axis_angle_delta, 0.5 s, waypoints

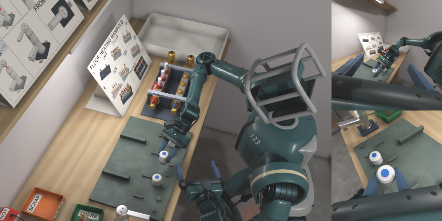R 428 -31 888, 43 57 -69, 80 -61 0, 37. L 322 161 1113, 23 -97 -7, -97 -22 -12, 110. Base. Camera 431 952 2241, 0 -68 -74, -100 -5 4

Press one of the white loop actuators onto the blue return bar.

right position: -2.8 -17.7 5.4; rotation: -0.02 -0.02 -1.00 12.7; gripper: 2.7
left position: 0.0 -0.1 0.0
